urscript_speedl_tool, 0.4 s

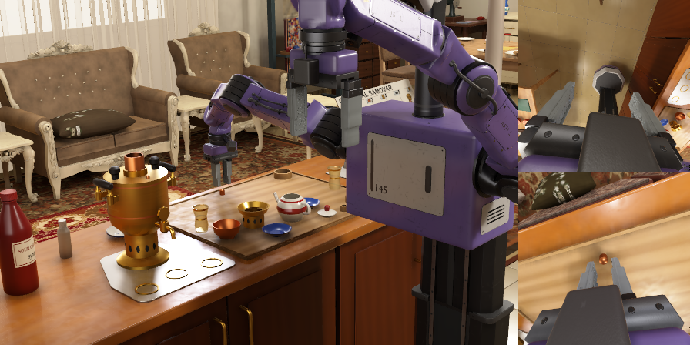R -138 702 2201, 0 100 0, 80 0 60, 28. L 88 275 1087, 0 100 0, -68 0 74, 94. Base. Camera 1684, -1 29 96, 100 3 0

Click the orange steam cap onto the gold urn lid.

speedl(in_tool([0.001, 0.000, 0.045, 0.00, 0.00, 0.00]), a=5) # right
rq_move(180) # right
speedl(in_tool([0.000, 0.000, 0.000, 0.00, 0.00, 0.00]), a=5) # left
rq_move(0) # left
set_base([0.000, 0.000, 0.000])
